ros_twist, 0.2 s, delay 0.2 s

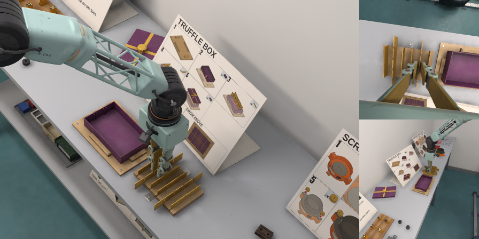R 903 -363 44, -1 0 -100, 1 100 0, 15. Camera 188 -1094 1491, 47 44 -77, 75 -66 8

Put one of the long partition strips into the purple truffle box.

twist: {linear: {x: 0.000, y: 0.000, z: 0.000}, angular: {x: 0.00, y: 0.00, z: 0.00}}
gripper: {position: 0.000}
